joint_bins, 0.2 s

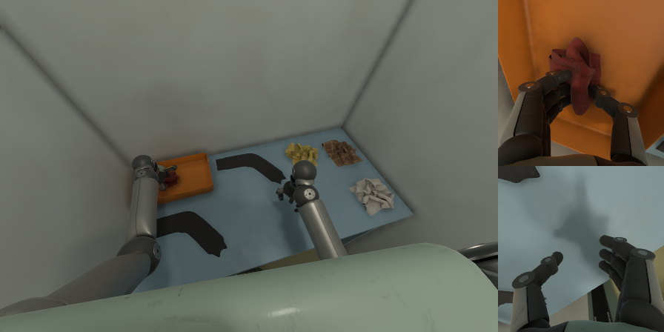R joints -6 5 -7 111 18 -105 115, 424 -234 905, 1 1 -100, -57 -82 -1, 57, tips 0 -38 145, 23 37 147, 0 37 147, -23 37 147. L joints 24 1 11 62 9 -70 -10, 653 339 838, 27 5 -96, -95 -18 -27, 24, tips 0 21 145, 23 -23 147, 0 -21 146, -23 -19 147. Torso joints 909. Base. Head -9 54. Camera 127 -11 1625, 57 -9 -81, -15 -99 0

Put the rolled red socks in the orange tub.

128 128 128 128 128 128 128 116 128 128 128 128 128 128 128 128 128 128 128 128 124 128 125 143 130 115 128 62 128 129 128 128 126 128 128 126 128 128 126 128 128 128 128 128 128 128
